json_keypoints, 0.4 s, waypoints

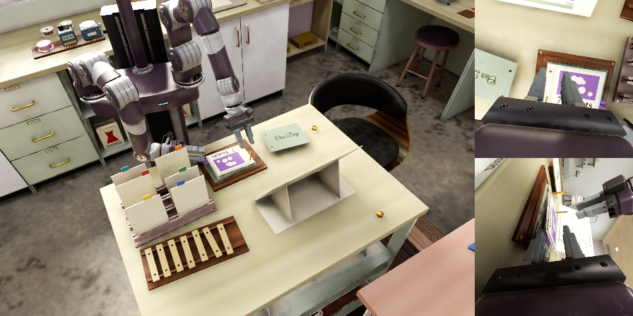R 354 189 51, 16 97 -17, -5 18 98, 34. L 387 360 110, 40 17 -90, 29 -96 -5, 30. Base. Camera 1290 210 1011, -68 8 -73, 18 98 -6
{"right": {"points": [335.0, 72.0, 71.6, 355.6, 183.6, 24.3, 352.8, 193.5, 77.6]}, "left": {"points": [338.5, 338.7, 218.3, 394.3, 335.5, 109.1, 379.7, 383.5, 111.8]}, "base": [0.0, 0.0, 0.000]}

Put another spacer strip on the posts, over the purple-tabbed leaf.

{"right": {"points": [347.2, 19.3, 125.2, 359.4, 129.1, 71.0, 345.5, 142.3, 121.8]}, "left": {"points": [480.3, 279.6, 236.1, 537.3, 281.2, 127.6, 524.1, 329.5, 133.0]}}
